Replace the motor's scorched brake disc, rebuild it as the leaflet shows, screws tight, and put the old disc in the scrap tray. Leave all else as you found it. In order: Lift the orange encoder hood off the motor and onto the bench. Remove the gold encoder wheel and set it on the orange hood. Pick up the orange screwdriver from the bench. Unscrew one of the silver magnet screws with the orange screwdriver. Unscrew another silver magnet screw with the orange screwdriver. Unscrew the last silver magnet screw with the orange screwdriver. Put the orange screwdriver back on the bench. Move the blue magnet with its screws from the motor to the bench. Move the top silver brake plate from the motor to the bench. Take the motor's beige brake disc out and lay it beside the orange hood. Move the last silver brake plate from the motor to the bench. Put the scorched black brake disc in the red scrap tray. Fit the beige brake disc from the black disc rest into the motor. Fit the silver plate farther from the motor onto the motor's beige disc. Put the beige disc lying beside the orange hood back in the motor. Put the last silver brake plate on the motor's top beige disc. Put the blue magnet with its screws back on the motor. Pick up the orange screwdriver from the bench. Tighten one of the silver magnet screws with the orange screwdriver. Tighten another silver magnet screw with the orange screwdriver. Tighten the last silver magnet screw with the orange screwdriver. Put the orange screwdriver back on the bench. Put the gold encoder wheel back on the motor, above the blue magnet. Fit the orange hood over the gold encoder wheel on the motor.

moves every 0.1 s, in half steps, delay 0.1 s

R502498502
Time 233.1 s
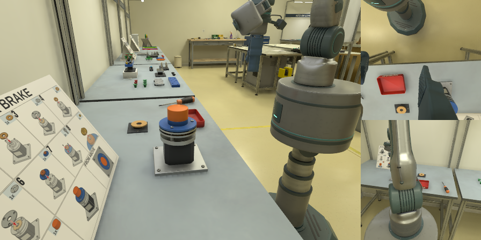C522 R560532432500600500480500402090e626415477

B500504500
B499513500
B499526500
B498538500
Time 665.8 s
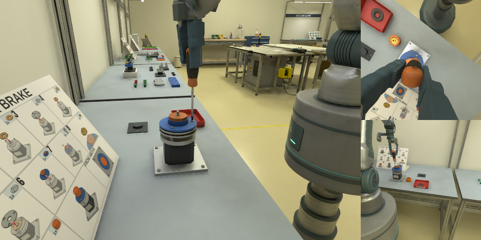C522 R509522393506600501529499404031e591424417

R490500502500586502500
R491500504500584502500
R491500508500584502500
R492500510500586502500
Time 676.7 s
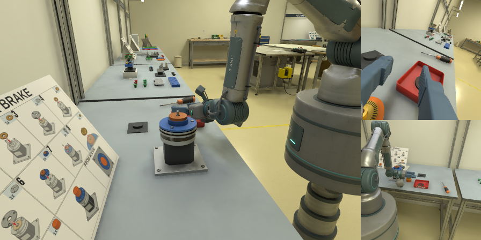C522 R507571449448523582584498554055e556463400

R502504469503484504500
hold
R502498502
hold
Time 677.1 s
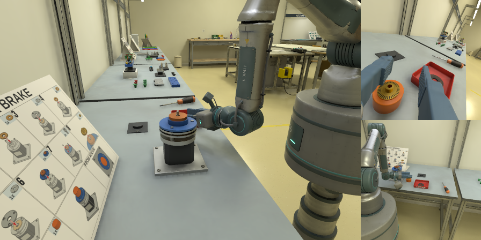C522 R507573443439520577578499562055e556465397

hold
R494486499500500500466
R485476495
R469480490
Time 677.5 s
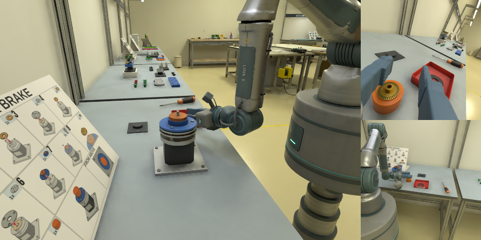C522 R505571443439520577578499562053e557463398

R460492483498502500500
R467510486
R478520492
R485516495
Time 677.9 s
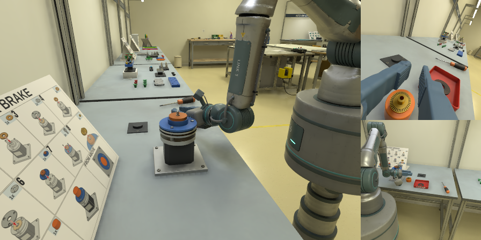C522 R499571440439522576578500563021e556464398

R491508496504504499500
hold
hold
hold
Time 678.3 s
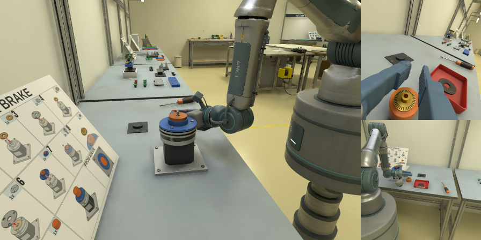C522 R497573440436523574576502565021e556464398

R498510498
R498522498
R495528497
R495528497
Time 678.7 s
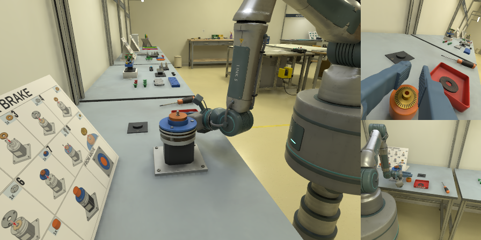C522 R497577440436524573576502565021e554468398

R495524497
R495520497
R495510497
hold
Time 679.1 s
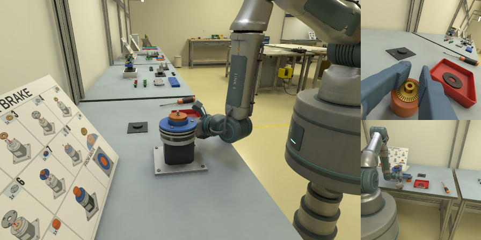C522 R497581440436524573575502566021e552472397

hold
hold
R495498497511512502479
hold
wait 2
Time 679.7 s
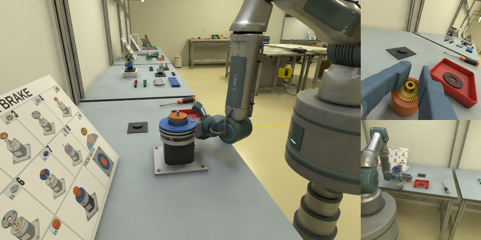C522 R497581440436524573575501566012e552472397

hold
hold
R497490496
R495476497
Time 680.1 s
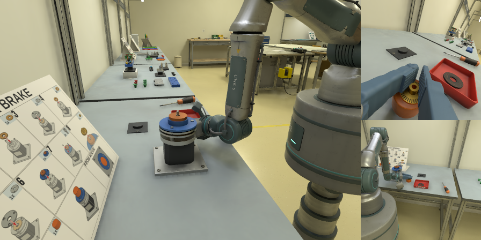C522 R497581440436523573575501566007e552472397

R499450494
R508422490
R522402479
R538394466
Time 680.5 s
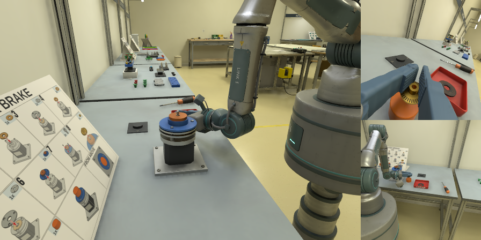C522 R499567438435519574575499566007e558462396

R541396449498512500500
R525402432
R511412420
R501420414
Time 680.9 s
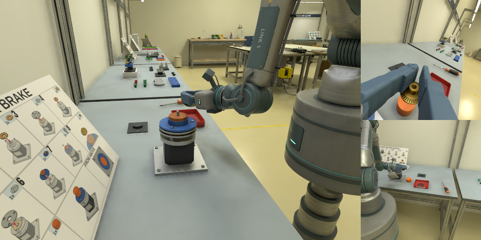C522 R504547424439520577578499562007e573446391

R487446413
R467482417500502500500
R457510435
R459520459498498500500
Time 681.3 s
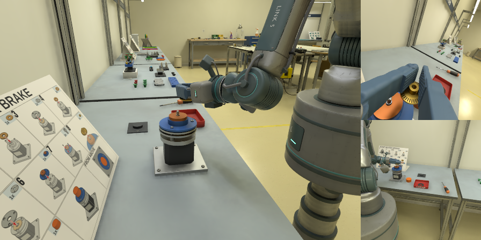C522 R498542406441520578580499560007e576448384

R476516480
R493506495
hold
hold
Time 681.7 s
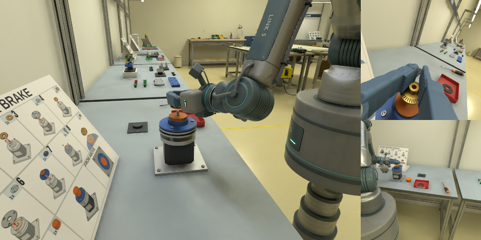C522 R495545403440520577579500562007e574450383

hold
R501510504497500496500
R499522504495500495500
R498522502495500497500
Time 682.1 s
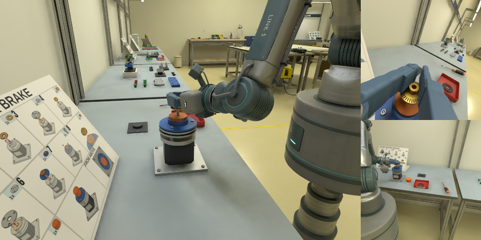C522 R494547404440523577579499562007e574451383

R502518502
R502516502
R502514502
R502510502
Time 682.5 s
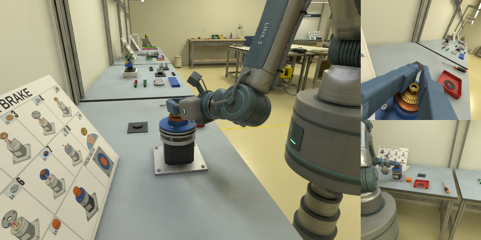C522 R494551404440524577579499562007e572453382

R502512502
R502512502
hold
hold
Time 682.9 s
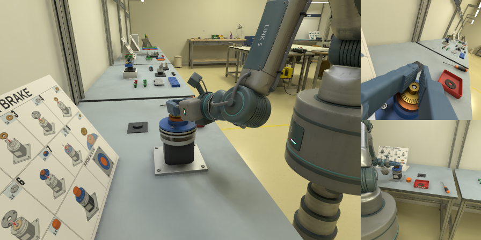C522 R494551404440524576579500562007e572454382

R502504502
R502498502
R502494502
R502492502
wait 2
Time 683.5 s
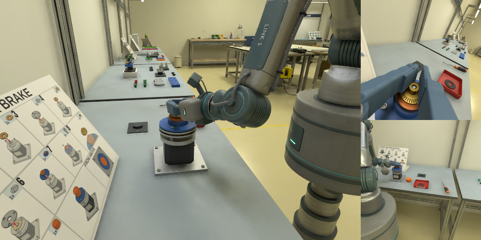C522 R494551404440524576579499562007e572453382

hold
R504496501
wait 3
R502496502500500500500
hold
hold
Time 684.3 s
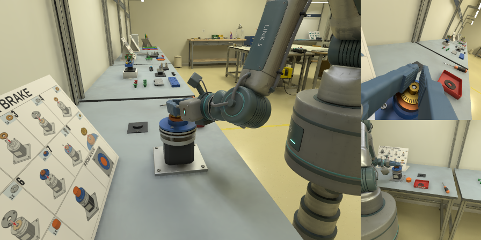C522 R494551404440523577579499562007e572454382

hold
R502498502500500500540
R502498502500500500540
R502498502500500500540
R502498502500500500540
R502498502500500500530
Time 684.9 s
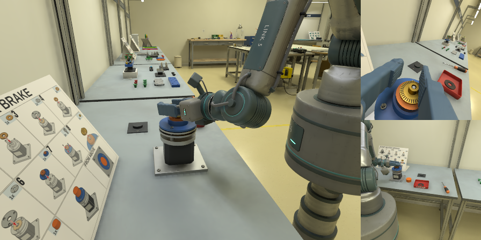C522 R494551404440523577579499562047e572454382

hold
hold
hold
R502492502
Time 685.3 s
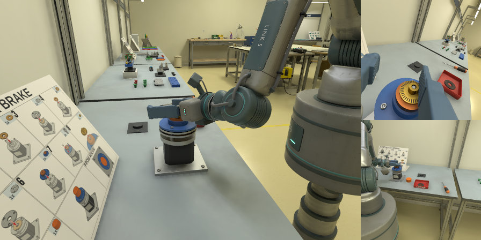C522 R494551404440523577579499562076e572454382

R505470503498500500500
R513448512498500498500
R533452542495500497500
R552468569493500495500
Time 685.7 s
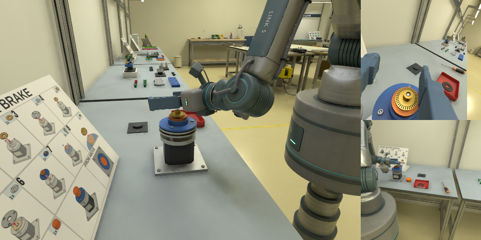C522 R497544407440526576578499562076e577445386

R571480580493498493500
R584488577492498491500
R588504576490500492500
R578524574488502490500
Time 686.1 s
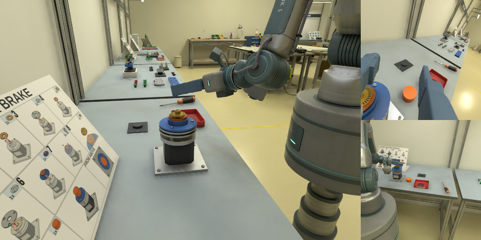C522 R514542424440534573577499564076e585433397

R540558568487502488500
R499584559487504488500
R465596548489504488500
R450594536492502491500
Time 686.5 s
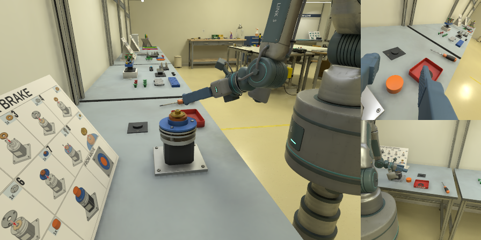C522 R515558437445545570578498563076e576438402

R447586529493502493500
R447576523493500495500
R456556517495500497500
R470536512
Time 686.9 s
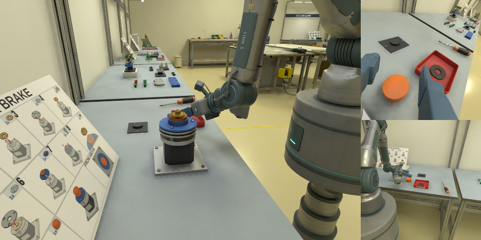C522 R504575442447549569579497562076e562452405

R487516505
hold
hold
hold
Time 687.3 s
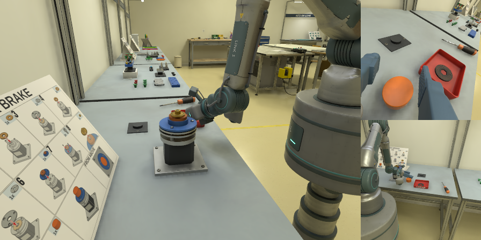C522 R502578443447550569578497562076e560454405

R500500502
R500512502498500500500
R502528502
R502536502
R500534500
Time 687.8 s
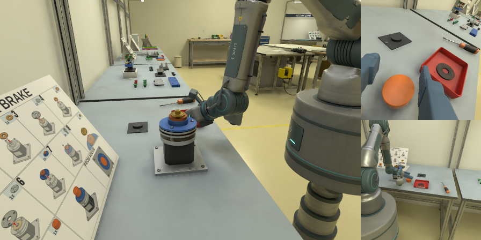C522 R501582443447550569578498562076e557458405

R502530500
R502524500
R500512500
hold
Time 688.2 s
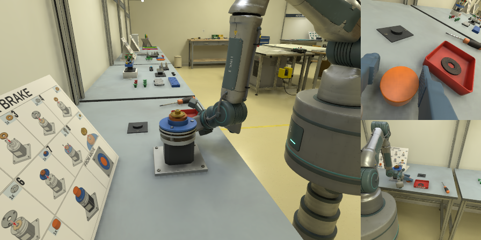C522 R501589443447550569579498562076e554463404

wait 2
R502498502500500500460
R502498502500500500460
R502496502500500500460
R502496502500500500460
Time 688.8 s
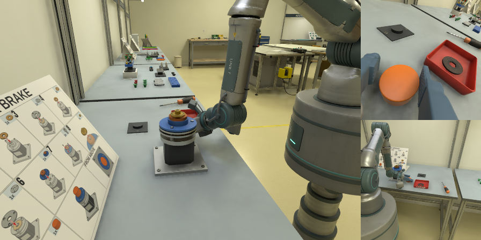C522 R501589443447550569578498562064e554463404

R502498502500500500490
R502498502500500500490
R502488502500500500490
R502474500
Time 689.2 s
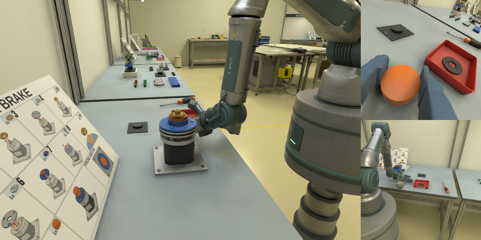C522 R501589443447550569578497562062e555463404

R504454499
R509430496
R526416489500500502500
R550412476503500504500
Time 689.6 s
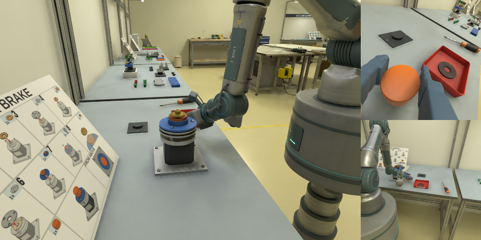C522 R502577442447550568578498562062e563451405

R564410465
R565410459505502503500
R554410453
R536410444
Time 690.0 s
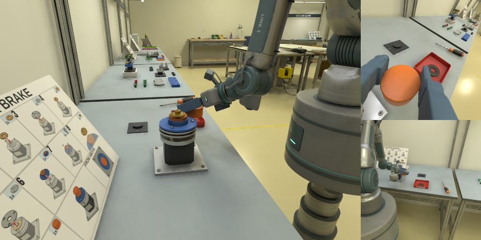C522 R515558433446548569578498562062e580435401

R505422434500504500500
R467444425
R436468423500502498500
R423490430498500498500
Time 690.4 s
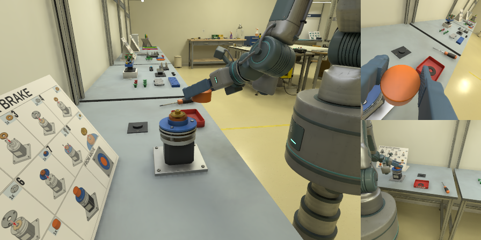C522 R513544418448548570579498561062e588431397

R432500446496498501500
R450502463496496501500
R469500480
R488500492
